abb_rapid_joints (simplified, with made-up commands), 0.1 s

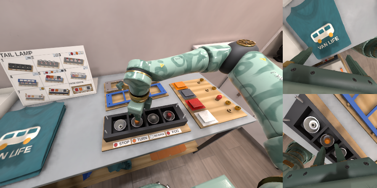R joints 111 27 -97 118 -118 100 2, 425 -67 881, 1 1 -100, 85 -53 1, 30. L joints 112 83 -77 110 153 -141 42, 425 445 993, 0 0 -100, -66 -75 0, 110. Torso joints 210. Base. Head -14 46. Camera 203 -19 1244, 68 -17 -72, -25 -97 0
T_ROB_R: MoveAbsJ [111.1,26.7,-96.8,118.3,-118.0,100.5,2.4], v10, fine, tool0;
T_ROB_R: g_MoveTo 29.9;
T_ROB_L: MoveAbsJ [112.5,83.1,-77.1,110.1,152.7,-140.7,41.7], v10, fine, tool0;
T_ROB_L: g_MoveTo 110.0;
Set_torso [209.7];
Set_base [0.0,0.0,0.0];
Set_head [-14.3,45.6];

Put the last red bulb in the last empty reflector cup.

T_ROB_R: MoveAbsJ [113.4,37.6,-98.1,122.8,-116.9,100.8,-4.0], v500, fine, tool0;
T_ROB_R: g_MoveTo 42.6;
T_ROB_L: MoveAbsJ [112.5,83.1,-77.1,110.2,152.6,-140.6,41.6], v10, fine, tool0;
Set_base [0.0,-0.1,0.0];
